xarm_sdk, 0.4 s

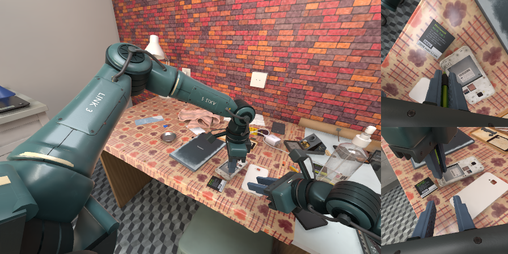R 472 73 77, 33 75 -58, 92 -40 0, 30. L 511 164 59, 1 0 -100, 87 50 0, 11. Base. Head 35 30. Camera 103 52 454, 71 49 -51, 57 -82 0
right.set_servo_cartesian([472.2, 72.5, 76.6, 179.7, -54.5, 66.7])
right.set_gripper_position(233)
left.set_servo_cartesian([510.6, 164.4, 58.8, 179.7, 0.5, 119.8])
left.set_gripper_position(84)
base.move(0.0, 0.0, 0.0)
head.move(35.0, 30.5)

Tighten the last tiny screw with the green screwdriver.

right.set_servo_cartesian([472.0, 72.3, 76.6, 179.7, -54.5, 66.8])
left.set_servo_cartesian([510.6, 164.4, 56.8, 179.7, 0.5, 119.7])
left.set_gripper_position(0)
base.move(-0.1, 0.1, 0.0)
